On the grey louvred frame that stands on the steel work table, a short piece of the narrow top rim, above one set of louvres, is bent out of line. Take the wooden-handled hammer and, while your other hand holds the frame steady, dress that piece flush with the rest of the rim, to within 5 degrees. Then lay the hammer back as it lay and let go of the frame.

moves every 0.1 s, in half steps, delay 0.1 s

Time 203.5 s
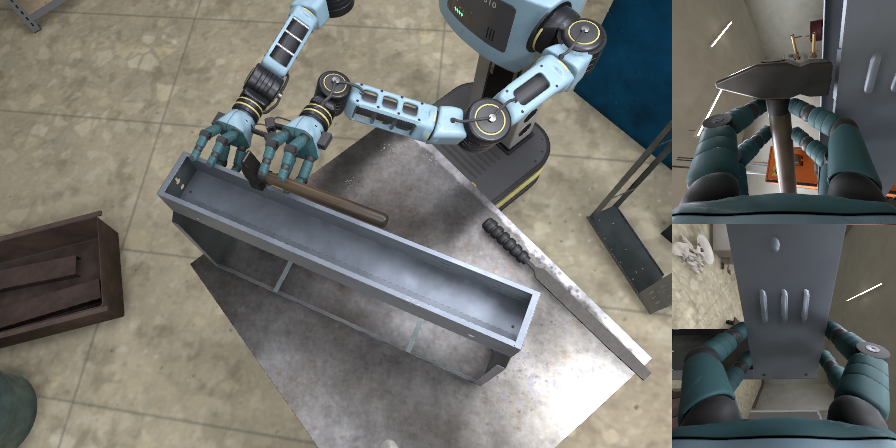C567 R416728381457500410500400500073t519458631i519547631m481547631r481458631e476733499 L454707363459483410507597479016t519509627i519476633m481481632r481515629e551735403

Rt500512499i501473498m501474498r501519498 L494586506490500478500i499544474m499543472r499463475e508538493
L499544503496500489500i499545473m499543472r499463475e504522494
Ri501473498m501473498 L510414498510500522500e490458519
L503466501505500507500t499478486i499548471m499544471r499463475e494486506
Ri501474498m501475498r501519498 L493584505490500478500t499476485i499545473m499543471r499463475e506536494
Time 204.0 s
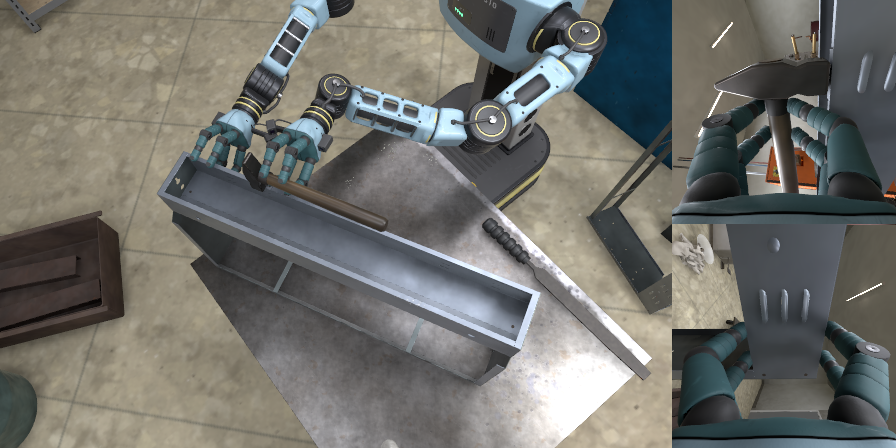C567 R416728381457500410501400500073t519458631i519547631m481547631r481458631e476733499 L455705362459484410504598481015t520510627i519478633m481480632r481515629e551733403

Ri501475498m501475498r501519498 L499542503496500489500e504518494
Rt500511500i501474498m501475498r501518498 L512414498510502522500e490458514
Ri501475499r501518499 L504466501505500507500i499549470m499544471r499463475e496486506
Ri501475499m501475499r501518499 L494582506490500478500i499545472m499544471r499463475e508536493
Ri501473498m501473498r501518499 L499542503496500489500e502518495
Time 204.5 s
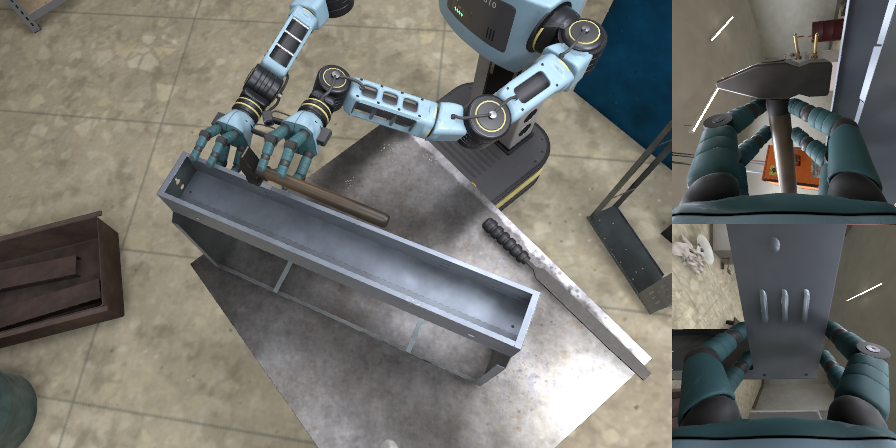C567 R416728381457500410500400500073t519458631i519547631m481547631r481458631e476733499 L455698363459484410499598483015t519510627i519478633m481480632r481514629e550730404

Rt500513499i501470497m501471497r501521498 L510412498510502522500e489460517
Rt500514499i501469496m501469496r501522497 L503466501505500509500i499549470m499544471r499463475e495486508
Ri501468496m501469496r501523497 L493582505490500478500i499545472m499544471r499463475e506536494
Ri501471497m501471497r501522497 L499542503494500489500e504522494
Ri501472497m501472497r501522497 L512412498510502522500e490458514
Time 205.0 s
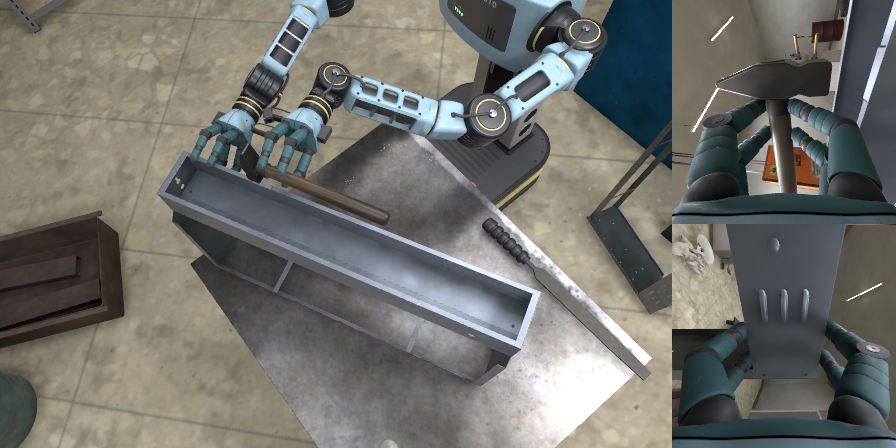C567 R416728382457500410500400500072t519458631i519547631m481547631r481458631e476733499 L455703363459484410504598481015t519510627i519478633m481480632r481514629e550733403

Rt500513500i501473498m501473498r501521498 L504464501505500509500t500479487i499549471m499544471r499463475e496482506
L494582506490500478500t500476486i499545473m499544471r499463475e506534494
Rt500512499i501473498m501474498r501519498 L499542503494500489500i499546472m499544471r499463475e502524495
Rt500514499i501470497m501470497r501521498 L510412498510502522500i499545473m499544471r499463475e491460516
Ri501468496m501468496r501523497 L504464501505500509500t499479487i499549471m499544471r499463475e494488506
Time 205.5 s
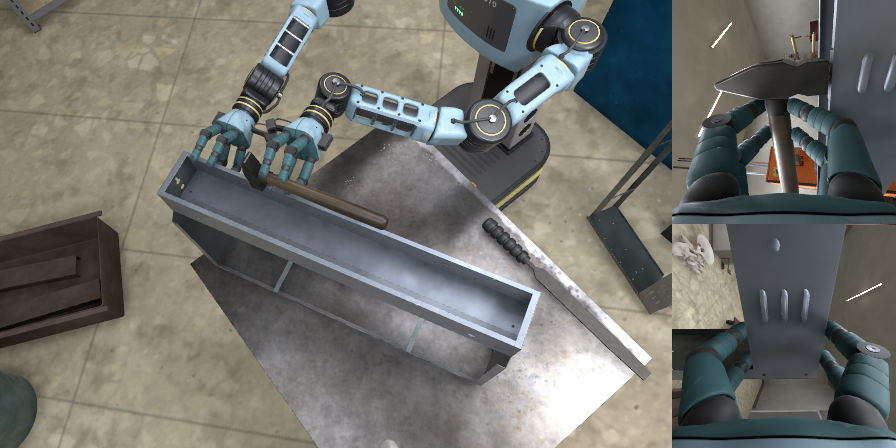C567 R416728382457500410500400500073t519458631i519547631m481547631r481458631e476733499 L454708363458484411507597479015t520507626i519475633m481480632r481514629e551735402

Ri501470497m501470497r501523497 L493582505490500478500t499477485i499546472m499544471r499463475e506534494
Ri501471497m501471497r501522497 L499542503496500489500e502518495
L510412498510500522500e490456519
Rt500513499i501472498m501472498r501521498 L504464501506500506500t499479487i499549470m499544471r499463475e494482506
L493582505490500478500t499476486i499545472m499544471r499463475e506534494
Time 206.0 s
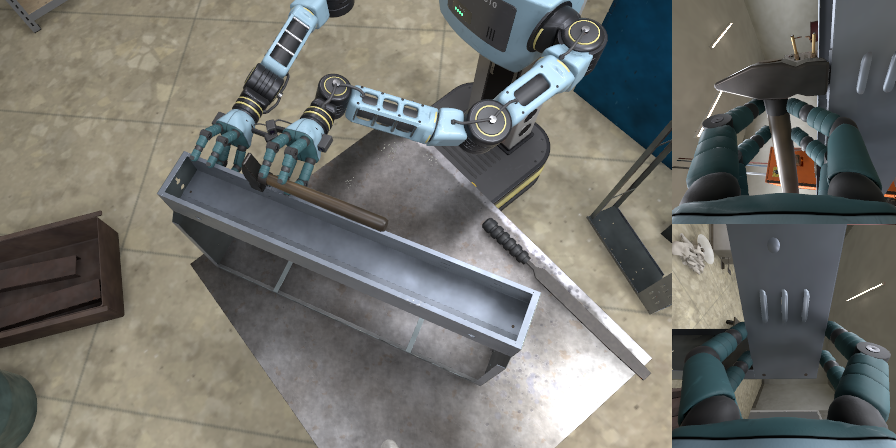C567 R416728381457500410500400500073t519458631i519547631m481547631r481458631e476733499 L454705362459484410504598481015t520510627i519478633m481480632r481514629e551733403

L499540503496500489500e505524496
L512398498511502524500e488450519
Ri501471497m501471497 L511380502512502521500t500479487i499549470m499544471r499463475e486444520
Rt500512499i501472498m501473498r501520498 L505450507499500498500t500476485i499545472m499544471r499463475e496478508
L498528507493500481500e503516497
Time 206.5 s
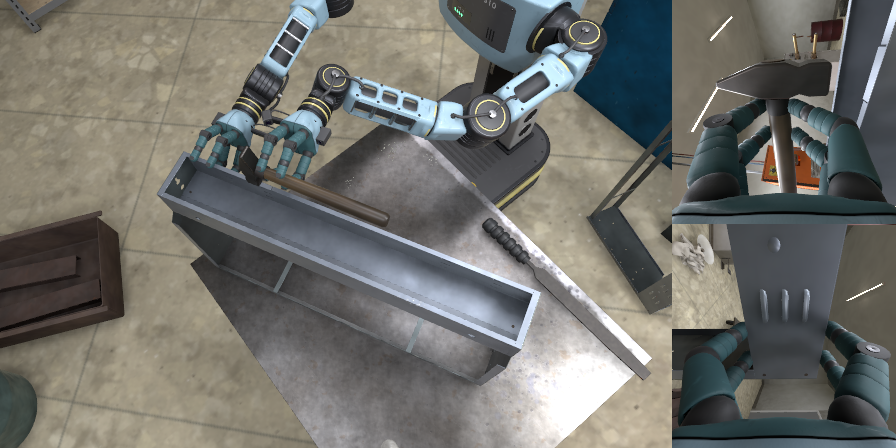C567 R416728381457500410500400500073t519458631i519547631m481547631r481458631e475733499 L455696362460485410499599484015t519510627i519478633m481480632r481514629e550729404

Ri501473498m501473498r501519498 L494542502491500482500e504520494
hold
hold
hold
hold
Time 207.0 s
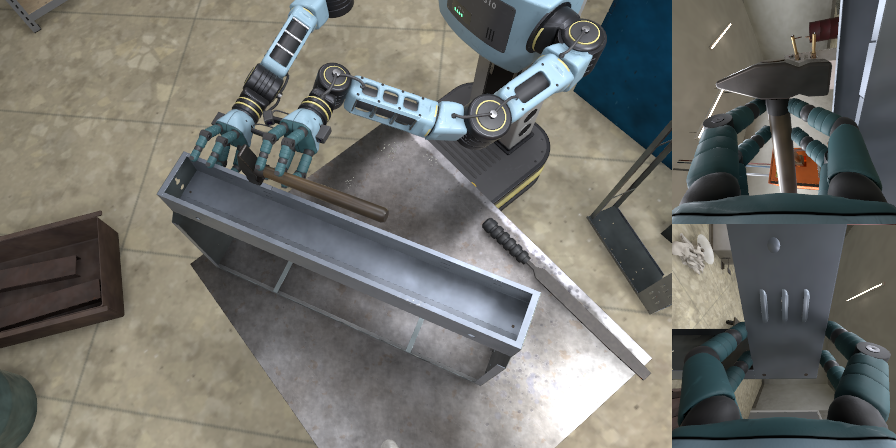C567 R416728381457500410500400500073t519458631i519547631m481547631r481458631e476733499 L454700363458485410508598480015t519510627i519478633m481480632r481514629e550731403

L513440506511502519500
L518414508519504529500
Rt500511499i501474498m501474498r501518498 L504528505505502502500e502514495
Ri501474498m501474498r501518498 L485658499488500468500e514570484
Ri501472498m501472498 L491582499494500483500e507534489
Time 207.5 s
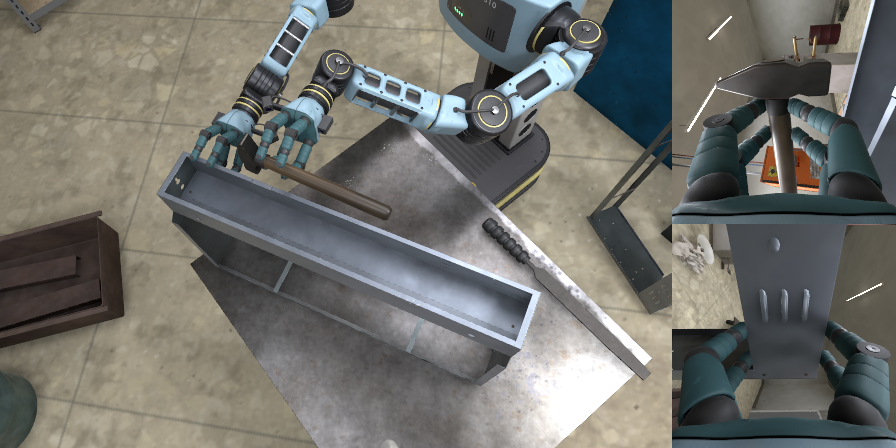C567 R416728382457500410500400500073t519458631i519547631m481547631r481458631e476733499 L456696364458487410501599485015t519510627i519478633m481480632r481514629e550728404

Ri501472498m501472498 L510430503509500520500e493468515
Ri501474498m501475498r501518498 L506468504506500506500i499548471m499544471r499463475e496484506
L492586503492500477500i499545472m499544470r499463475e507538495
Rt500511500i501475499r501518499 L497544499496500489500e502522493
Ri501474498m501474498r501518499 L511414500510502522500e489462517
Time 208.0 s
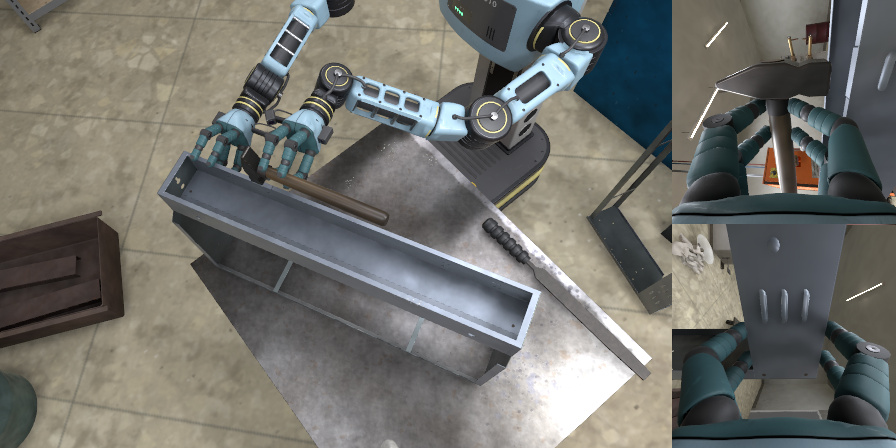C567 R416728382457499410500400500073t519458631i519547631m481547631r481458631e476733499 L454707363457488410509598483015t520509626i519477633m481480632r481514629e551732403

Ri501475499m501475499r501517499 L504466505505500507500t499479487i499549470m499544470r499463475e496482506
Ri501473498m501474498r501518498 L492582503492500477500i499545472m499544470r499463475
Ri501472498m501473498 L498540501497500491500
Rt500513499i501470497m501470497r501521498 L513412500510502522500
Rt500514499i501469497m501470497r501522498 L505464502505500509500i499549471m499544471r499463475e498482505
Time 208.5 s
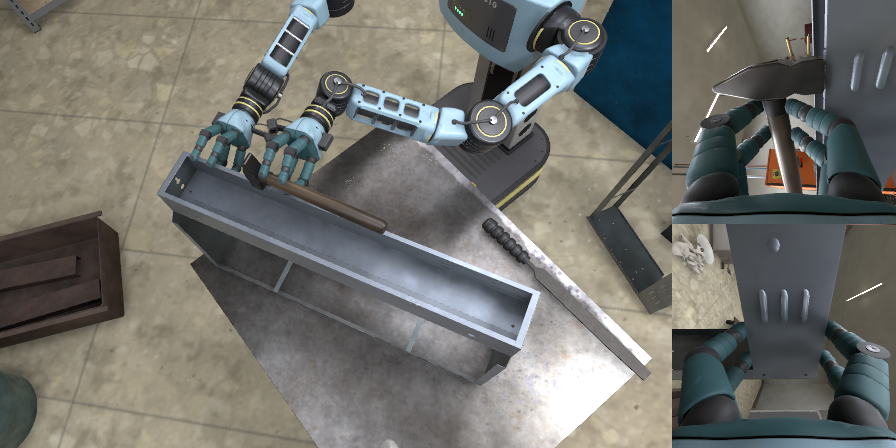C567 R416728381457500410500400500073t519458631i519547631m481547631r481458631e476733499 L454707363457488410508598483015t519508626i519476633m481480632r481514629e551734402

Ri501470497m501470497r501522498 L492582503490500478500i499545473m499544471r499463475
Ri501472498m501472498r501521498 L498540501496500489500
Rt500513500i501472498m501472498r501521498 L511412502510500522500
Ri501473498m501473498r501520498 L503464503506500506500i499549471m499544471r499463475e496484508
L492582503490500478500i499545472m499544470r499463475e506532494
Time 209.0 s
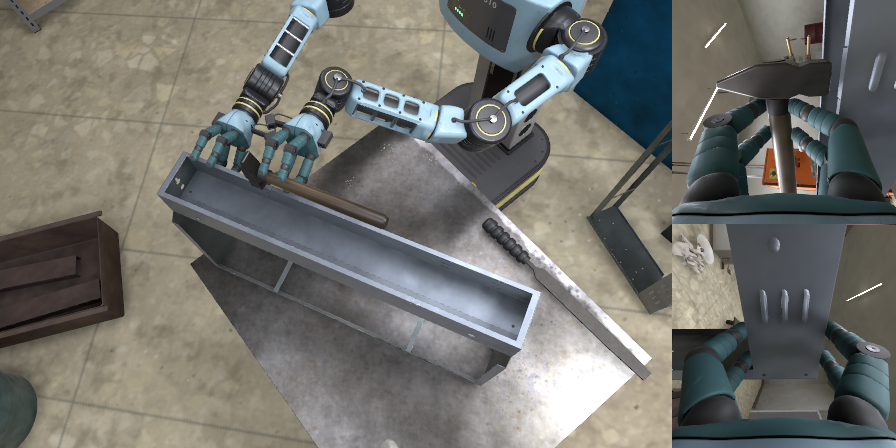C567 R416728381457500410500400500073t519458631i519547631m481547631r481458631e476733499 L455701363458488410503599486016t519510627i519478633m481480632r481514629e551733403

Rt500513499i501469497m501470497r501521498 L498542501496500489500e506514494
Rt500515499i501467496m501467496r501524497 L513412502510502522500e492460513
Ri501466496m501466496r501525497 L504464505505502509500i499549471m499544471r499463475e495482504
Ri501467496m501467496r501524497 L492580503490500478500t500476485i499545473m499544470r499463475e507538495
Ri501468496m501468496 L498542501496500489500e501522496
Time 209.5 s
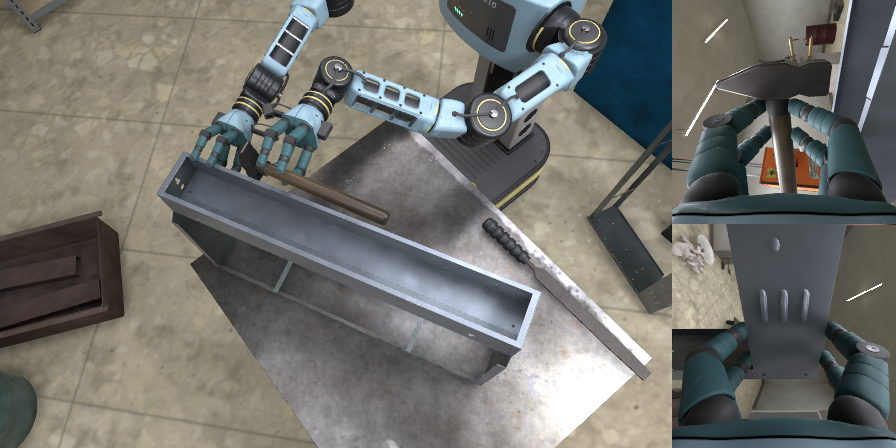C567 R416728382457500410500400500072t519458632i519547631m481547631r481458631e475733499 L455700364458489410503599486016t519510627i519478633m481480632r481514629e550730404

Ri501467496m501467496r501524497 L513414500510500522500e491458516
Ri501468496m501468496 L503466503505500509500t499479487i499549470m499544470r499463475e496482506
Ri501469497m501469497r501524497 L492582503488500479500t499477486i499545472m499544470r499463475e506534494
Ri501468496m501468496 L498540501494500489500e505522496
Ri501466496m501467496r501525497 L511412502510502522500e491464516
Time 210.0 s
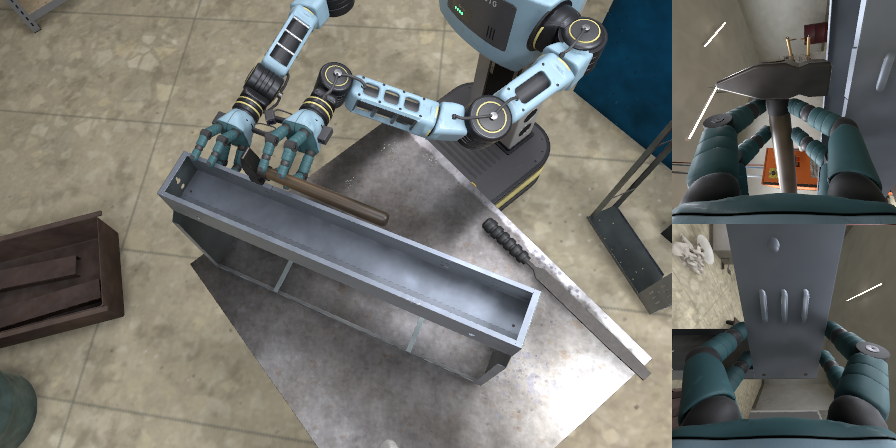C567 R416728382457500410500400500072t519458632i519547631m481547631r481458631e476733499 L454707363457489410509598483016t519509627i519477633m481480632r481515629e550732403

Ri501467496m501467496r501524497 L504464505505502509500i499549470m499544470r499463474e495482504
Ri501469497m501469497r501524497 L492580503490500478500i499545473m499544471r499463475
Ri501467496m501468496r501524497 L498542501496500489500
Ri501466496m501467496r501525497 L513414500510500522500
Ri501467496m501467496r501525497 L503466503505500507500i499549470m499544470r499463474e496486508
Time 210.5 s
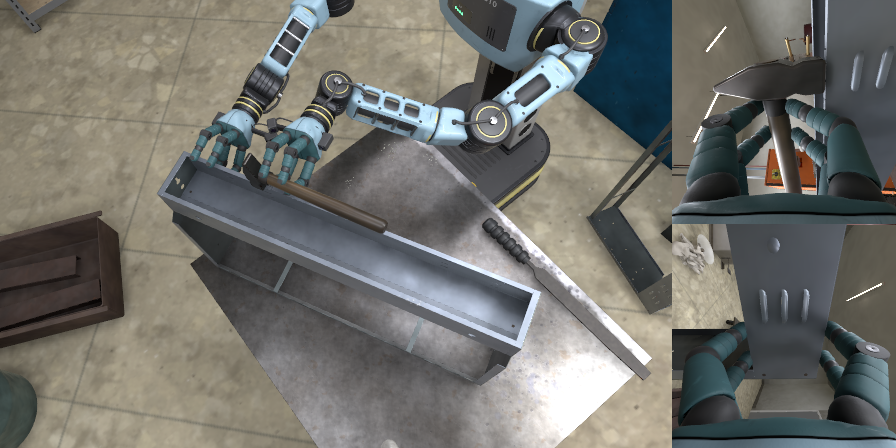C567 R416728382457500410500400500072t519458632i519547631m481547631r481458631e476733499 L454707363457489410509598483015t519509626i519477633m481480632r481514629e551734402

Ri501469497m501469497r501524497 L492582503490500478500i499545473m499544471r499463475e506530494
Ri501468496m501468496 L498542501494500489500i499545472m499544470r499463475e506516494
Ri501467496m501467496r501525497 L513398502511500524500i499545473m499544471r499463475e492448518
L513380508512502521500i499549470m499544470r499463475e486446520
Ri501469497m501469497r501524497 L505450509499502498500i499545473m499544470r499463475e496478506
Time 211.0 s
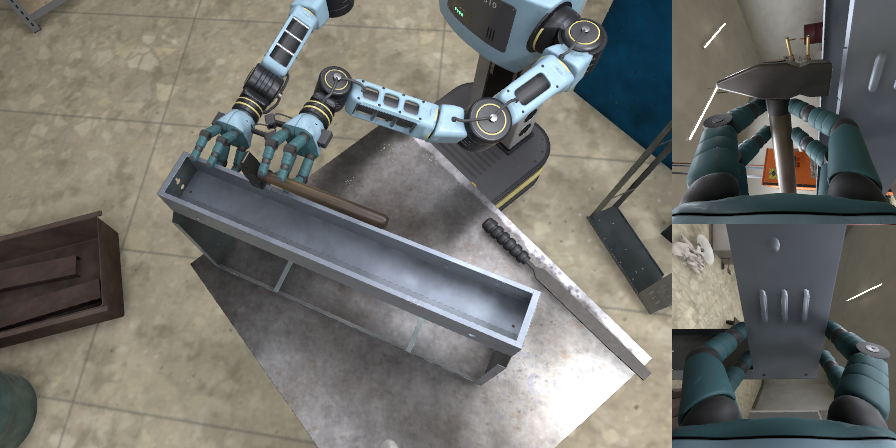C567 R416728381457500409500400500072t519458632i519547631m481547631r481458631e476733499 L455700363458489410503599486015t519510627i519478633m481480632r481514629e551733403

Ri501467496m501468496 L498528505491500482500i499545473m499544471r499463475
L496542499i499545473m499544471r499463475
L498518501495500491500i499545473m499544470r499463475
Ri501468496m501468496 Li499545473m499544470r499463475
Li499545473m499544470r499463475
